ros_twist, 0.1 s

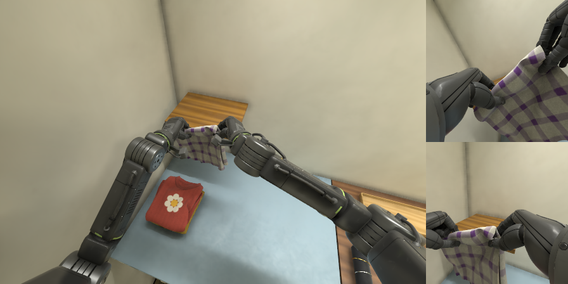R 565 34 409, 40 59 -70, 91 -23 34, 0, tips 13 30 106, 18 43 106, 3 41 106, -11 39 103, -23 39 92. L 583 129 380, 52 -33 -79, -84 -4 -53, 0, tips 13 -31 105, 15 -43 106, 5 -38 54, -8 -35 48, -18 -35 44. Base. Camera 135 8 810, 69 6 -72, 9 -100 0

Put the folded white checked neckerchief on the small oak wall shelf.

right_twist: {linear: {x: 0.001, y: -0.006, z: -0.012}, angular: {x: 0.29, y: 0.03, z: -0.12}}
right_gripper: {position: 0.000}
right_thumb: {thumb_x: 0.000, thumb_y: 0.000, thumb_z: 0.000}
right_index: {index_x: 0.000, index_y: 0.000, index_z: 0.000}
right_middle: {middle_x: 0.000, middle_y: 0.000, middle_z: 0.000}
right_ring: {ring_x: 0.000, ring_y: 0.000, ring_z: 0.000}
right_little: {little_x: 0.000, little_y: 0.000, little_z: 0.000}
left_twist: {linear: {x: 0.017, y: -0.001, z: 0.037}, angular: {x: 0.46, y: -0.12, z: 0.08}}
left_gripper: {position: 0.000}
left_thumb: {thumb_x: 0.000, thumb_y: 0.000, thumb_z: 0.000}
left_index: {index_x: 0.000, index_y: 0.000, index_z: 0.000}
left_middle: {middle_x: 0.000, middle_y: 0.000, middle_z: 0.000}
left_ring: {ring_x: 0.000, ring_y: 0.000, ring_z: 0.000}
left_little: {little_x: 0.000, little_y: 0.000, little_z: 0.000}
cmd_vel: {linear: {x: 0.000, y: 0.000}, angular: {z: 0.00}}
